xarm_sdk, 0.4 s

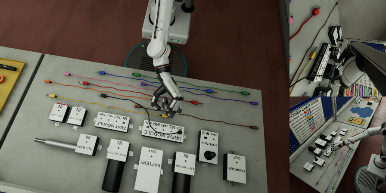R 714 91 981, 77 -25 -59, 33 95 2, 14, tips 25 41 155, 25 92 156, 9 62 106, -14 57 94, -31 56 84. Base. Camera 968 47 1790, -37 -6 -93, -18 98 1
arm.set_servo_cartesian([714.1, 91.3, 981.0, 178.3, 53.8, 159.6])
arm.set_gripper_position(88)
arm.move_thumb(24.6, 41.4, 154.8)
arm.move_index(24.5, 91.6, 156.5)
arm.move_middle(9.1, 61.9, 105.6)
arm.move_ring(-14.2, 57.0, 93.9)
arm.move_little(-30.5, 55.6, 84.3)
base.move(0.0, 0.0, 0.0)

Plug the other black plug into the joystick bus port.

arm.set_servo_cartesian([696.2, 37.9, 968.1, 187.0, 44.5, 157.0])
arm.set_gripper_position(90)
arm.move_thumb(24.2, 40.8, 154.9)
arm.move_index(24.6, 91.3, 157.0)
arm.move_middle(9.0, 61.3, 105.7)
arm.move_ring(-14.4, 56.9, 93.2)
arm.move_little(-30.2, 55.7, 84.5)
base.move(0.0, 0.2, 0.0)
